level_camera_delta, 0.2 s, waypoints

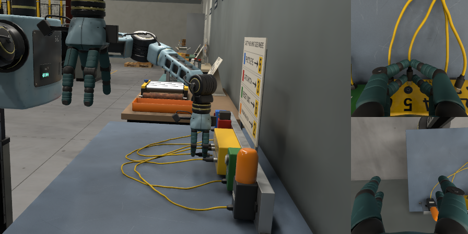R -155 111 704, 0 100 0, 6 0 100, 112, tips 19 -66 131, 19 66 131, -19 66 131, -19 -66 131. L 92 369 1194, 0 100 0, 4 0 100, 0, tips 19 8 128, 19 -6 128, -19 -11 130, -19 12 130. Base. Camera 427, 1 21 98, 100 -4 0

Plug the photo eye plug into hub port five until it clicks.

R500500500500500500500 L525500495500501500500t500474483i500536470m500541467r500459467 B500500500
